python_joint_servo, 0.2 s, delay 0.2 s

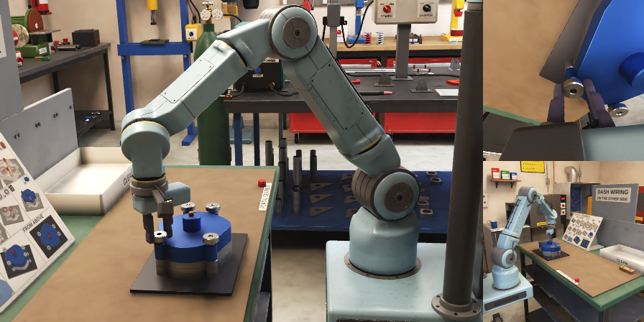R joints -22 28 8 99 -22 62 60, 511 234 103, 1 0 -100, -70 -71 -1, 27. Torso joints 468. Base. Camera 203 1221 563, 13 -95 -30, -99 -13 -3
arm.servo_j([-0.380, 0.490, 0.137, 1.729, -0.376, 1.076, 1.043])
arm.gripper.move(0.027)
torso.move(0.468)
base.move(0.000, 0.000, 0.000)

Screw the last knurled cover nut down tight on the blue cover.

arm.servo_j([-0.526, 0.485, -0.098, 1.741, -0.224, 1.062, 1.815])
arm.gripper.move(0.000)
